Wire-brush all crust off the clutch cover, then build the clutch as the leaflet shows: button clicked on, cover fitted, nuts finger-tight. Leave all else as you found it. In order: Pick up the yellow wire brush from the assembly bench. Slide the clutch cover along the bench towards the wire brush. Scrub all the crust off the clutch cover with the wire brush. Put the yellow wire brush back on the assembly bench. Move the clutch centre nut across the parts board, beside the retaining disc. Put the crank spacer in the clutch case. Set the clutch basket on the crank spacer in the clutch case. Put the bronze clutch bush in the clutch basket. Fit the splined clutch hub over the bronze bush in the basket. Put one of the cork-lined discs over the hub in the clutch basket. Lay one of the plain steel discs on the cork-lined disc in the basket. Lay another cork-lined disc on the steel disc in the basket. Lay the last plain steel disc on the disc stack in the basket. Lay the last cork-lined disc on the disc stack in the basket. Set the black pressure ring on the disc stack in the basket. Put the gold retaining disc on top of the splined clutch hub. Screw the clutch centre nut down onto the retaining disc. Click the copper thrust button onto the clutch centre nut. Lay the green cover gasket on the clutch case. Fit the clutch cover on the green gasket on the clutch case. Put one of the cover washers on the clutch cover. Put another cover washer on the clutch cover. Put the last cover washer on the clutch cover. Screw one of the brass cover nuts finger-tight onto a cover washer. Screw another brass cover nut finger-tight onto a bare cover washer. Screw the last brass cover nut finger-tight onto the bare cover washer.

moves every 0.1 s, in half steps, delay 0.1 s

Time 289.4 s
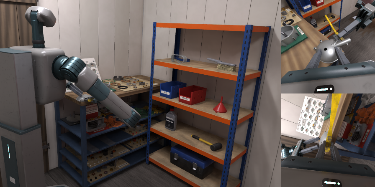C515 R408643707446528580535593491021e491629583 L387638721575565511515500401058e258561714

R504500514
R519494527
R527492531
R509498518
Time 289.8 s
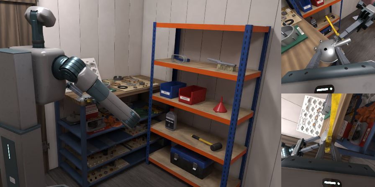C515 R408643707446528579534594491021e491629583 L387638721575565511515500401058e258561714

R486504500
R468508487
R463510483
R482504497
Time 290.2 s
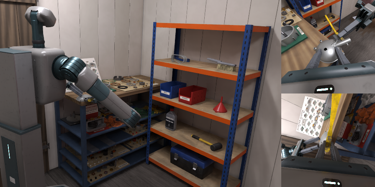C515 R408643707446528580535593491021e491629583 L387638721575565511515500401058e258561714

R504498514
R519494527
R527492531
R509498516
